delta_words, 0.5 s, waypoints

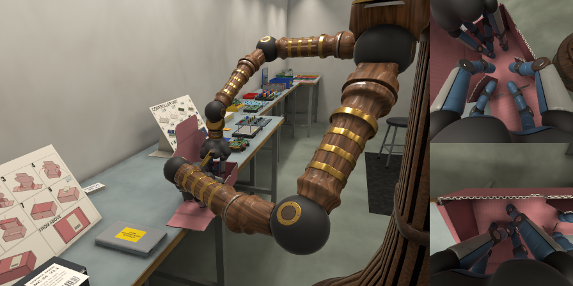R -15 531 1170, -2 100 -1, -89 -2 -45, 0, tips 0 26 162, 31 -3 190, -1 35 190, -32 6 190. L -59 508 1046, 22 58 78, 97 -21 -11, 47, tips 0 36 177, 32 0 176, 0 -31 176, -32 0 177. Base. Camera 1362, -1 31 95, 100 4 0

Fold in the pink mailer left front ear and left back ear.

R right 2 down 13 away 1 tipaway 1t500500499i510510501m500497499r489497502 L down 1 away 2 tipnear 1 ccw 2 tipright 2 open 17t500505502i509500503m500489502r491500503 B500500500
